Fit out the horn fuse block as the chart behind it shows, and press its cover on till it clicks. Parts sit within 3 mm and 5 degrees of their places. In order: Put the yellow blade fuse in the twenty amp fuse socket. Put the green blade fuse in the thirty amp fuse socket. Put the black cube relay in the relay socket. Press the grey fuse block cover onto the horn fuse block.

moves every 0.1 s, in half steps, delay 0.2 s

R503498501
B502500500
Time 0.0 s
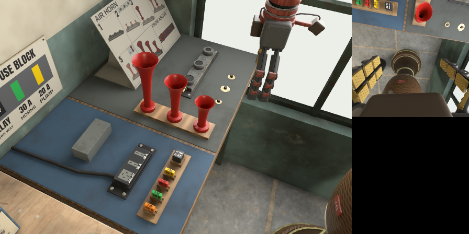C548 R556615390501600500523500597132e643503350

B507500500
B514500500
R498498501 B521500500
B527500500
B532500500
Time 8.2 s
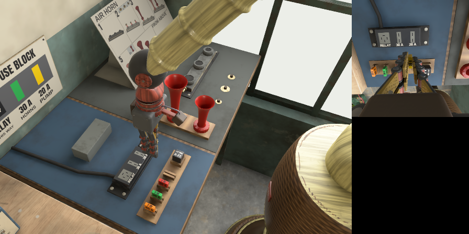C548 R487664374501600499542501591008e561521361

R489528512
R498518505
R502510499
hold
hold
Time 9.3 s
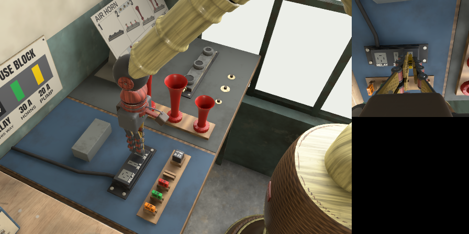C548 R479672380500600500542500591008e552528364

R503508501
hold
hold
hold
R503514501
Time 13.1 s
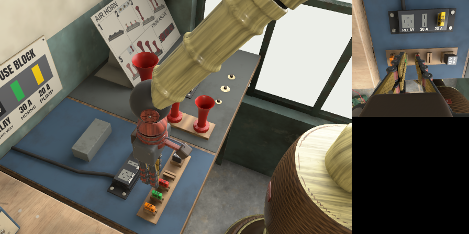C548 R492666350500600501543499591022e564519349

R503508497
hold
hold
hold
hold
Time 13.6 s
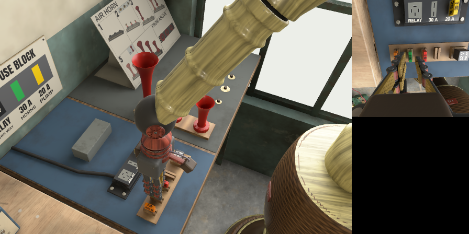C548 R493670346500600500543500591022e563521347

R501508502
R499520503
R499530503
R501532502
R503526501
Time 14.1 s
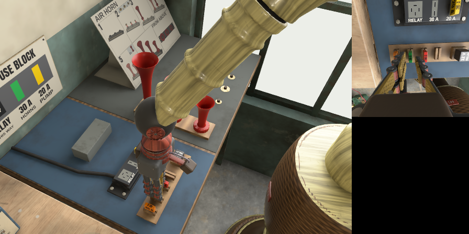C548 R494671346500600500542500591022e561522347

R504516501
hold
hold
hold
R501496502500500500478
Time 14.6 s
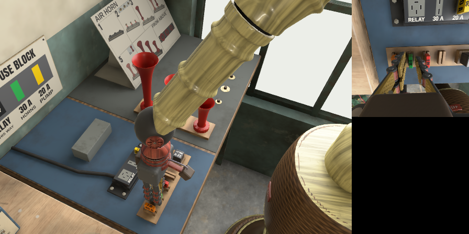C548 R493678346500600500543500591022e558525347

hold
hold
hold
hold
hold
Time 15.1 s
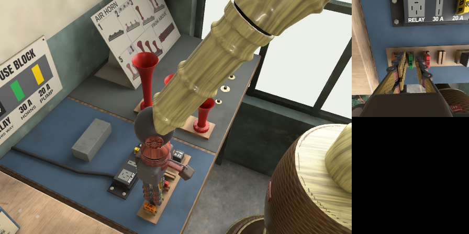C548 R493678346500600500543500591021e557525347

hold
R503498501
hold
hold
hold
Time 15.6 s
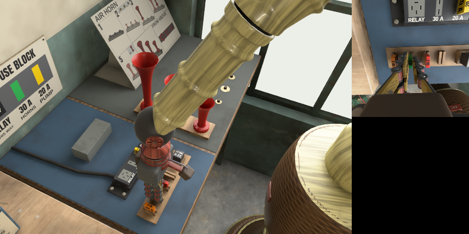C548 R493678346500600500543500591008e557525347

hold
R503476501
R501454504
R489428518
R478424539
R455442564
R440472582
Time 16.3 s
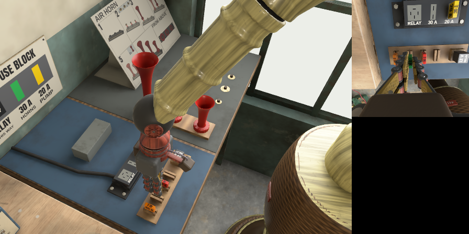C548 R492668348500600500542500591008e562521348

R435496588
R440508582
R458520563
R475528543
R490530520
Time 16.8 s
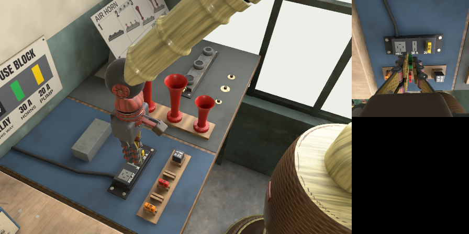C548 R477665367501600499543500590008e556524357

R498522507
hold
hold
hold
R503498501
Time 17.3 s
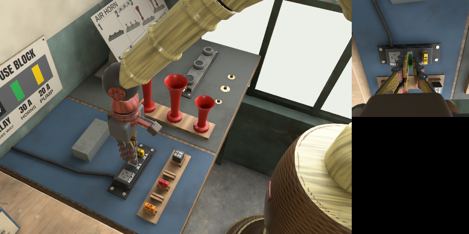C548 R475670371500600500542500591008e551529359

hold
R503500501
R503502501
R503506501
R503506501
R503508501
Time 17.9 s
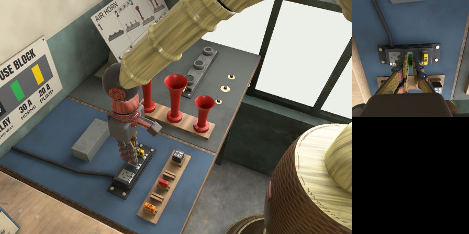C548 R475671371500600500543500591008e551529359

R503508501
R503508501
hold
hold
hold
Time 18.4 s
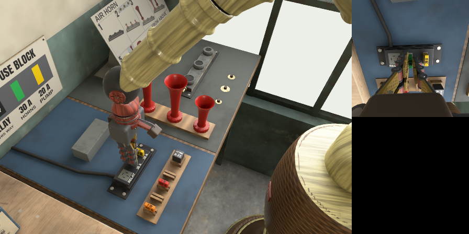C548 R475673371500600500543500590008e549530360

hold
R503510501
R503520501
R503524501
R503524501
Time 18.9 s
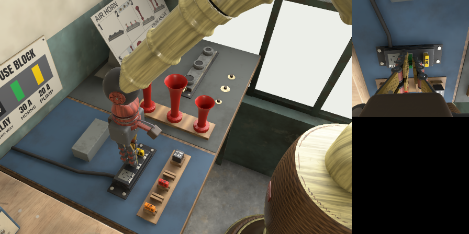C548 R475674371500600500543500590008e549530360

R503518501
hold
hold
R503504501
R503494501
R503492501
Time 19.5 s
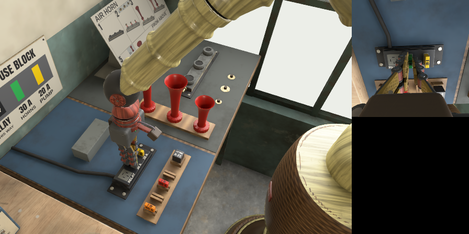C548 R475675371500600500543500590008e548532360

hold
hold
R503492501501500502511
hold
hold
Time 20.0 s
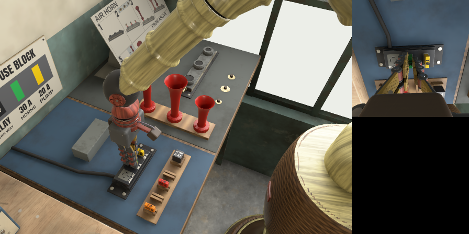C548 R475675371500600500543500590008e549531360

hold
hold
hold
hold
hold
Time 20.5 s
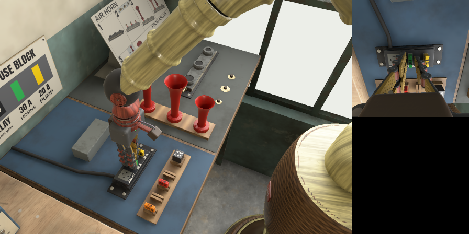C548 R475674371500600500543500590019e549531359

R504476501
R510458503500500500527
R535448509
R568456514
R591470519
R603486522
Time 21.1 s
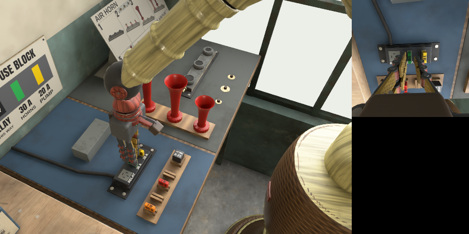C548 R477669371500600500543500590019e553526359

R601498522
R591502519
R575506516
R558510514
R537512508499502498500
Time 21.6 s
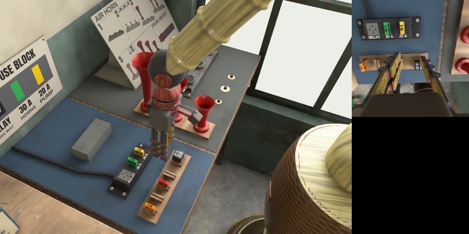C548 R500665376499600500543500590046e569517361

R518512504
R509508501
hold
hold
R503496501
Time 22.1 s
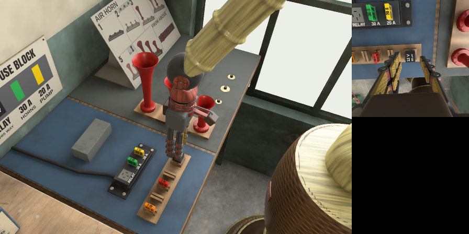C548 R508669377500600500543500590046e572517362

hold
R501502502
R502514499500498500500
R502528499
R502536499500498500500
R503532501
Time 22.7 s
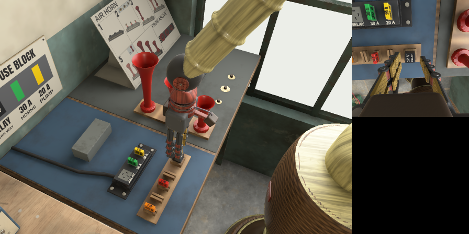C548 R508670377500600500543500590046e571517362

R503522501501498502500
R503510501
hold
hold
R501496502
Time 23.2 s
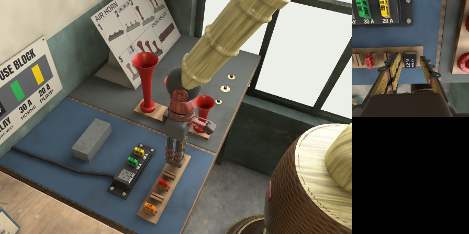C548 R508677377500600500542500591046e566521363

R501496502500500500460
R501496502500500500460
R503498501500500500460
hold
R503498501500500500460
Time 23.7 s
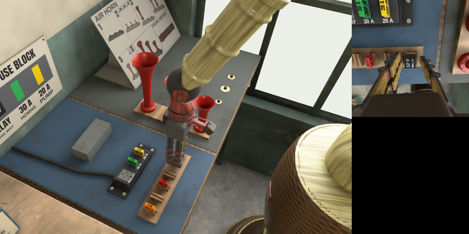C548 R508677377500600500542500591045e566521363

R503496501
hold
hold
hold
hold
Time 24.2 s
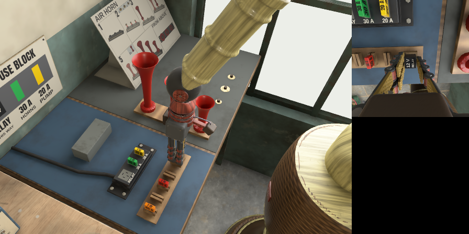C548 R508677377500600500542500591027e566521363

R503478501
R503458501498502501500
R498448501498516501500
R497452497500530500500
R485458494500540500500
R478464491500540500500
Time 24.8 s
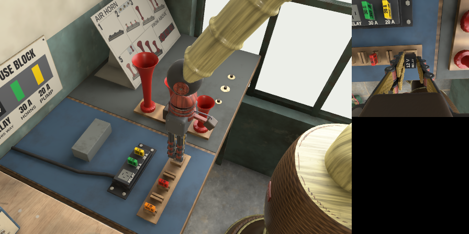C548 R508672377500600500543500590027e570518362

R471474489497540499500
R466480486498540501500
R463486485498540501500
R462490483500540500500
R462494483500540500500
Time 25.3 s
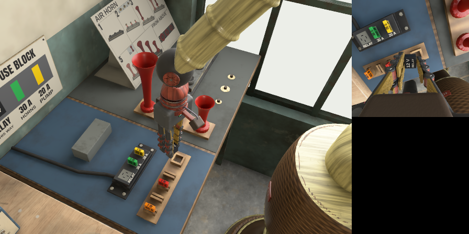C548 R502664375500600500573500568027e571516360

R462496483499540503500
R462496483499540503500
R462496483499540503500
R461498484498540501500
R461498484498540501500
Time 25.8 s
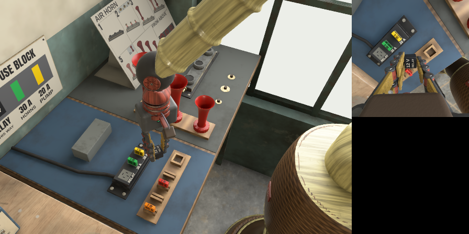C548 R493663371500600500591500542027e565519358

R461496484498540501500
R462496483501540502500
R462498483501540502500
R462500483498540501500
R463504485498540501500
